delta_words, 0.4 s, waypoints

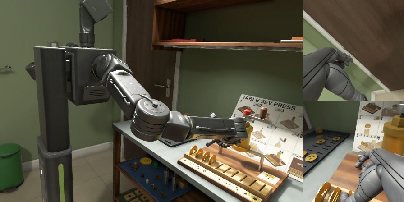R 270 355 769, -45 74 50, 75 1 67, 38, tips 13 4 96, 13 74 97, 5 36 62, -8 34 56, -18 33 50. L -463 147 1564, 16 94 30, -44 34 -83, 81, tips 13 10 103, 18 -89 104, 3 -90 105, -11 -90 102, -24 -88 86. Base. Camera 1304, 1 24 97, 100 -6 0

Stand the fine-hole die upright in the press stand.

R left 3 up 4 away 123 tipnear 7 tipright 6 close 9t500507499i500493499m500500498r500500498l500500498 L right 0 tipaway 0 B500500500
